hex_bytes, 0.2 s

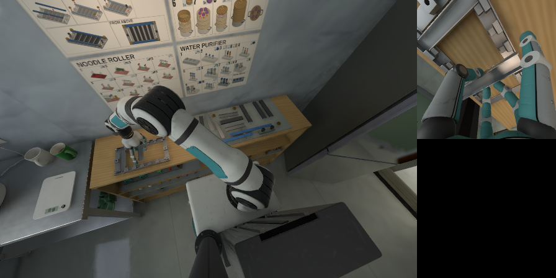R -411 753 383, 0 100 0, 95 0 30, 29, tips 0 -23 147, 92 -30 144, 13 18 146, -13 18 146, -89 -28 145. Base. Camera 1631, 0 86 51, 100 0 0

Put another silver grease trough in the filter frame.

7C858A815800800800E94800800800800800800800800800800800800800800800800800800
